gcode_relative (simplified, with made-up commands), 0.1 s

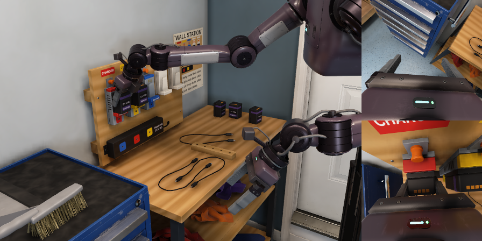R 766 -207 282, 44 -25 -86, -50 -87 0, 56. L 363 308 223, 65 -1 -76, 1 -100 1, 110. Base. Camera 406 1062 719, 10 -92 -37, -100 -9 -3

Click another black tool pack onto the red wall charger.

T1 G91 G1 X-0.2 Y0.1 Z2.0 A0.0 B0.0 C0.0 S45.9
M100 (base) 0.1 0.0 0.1
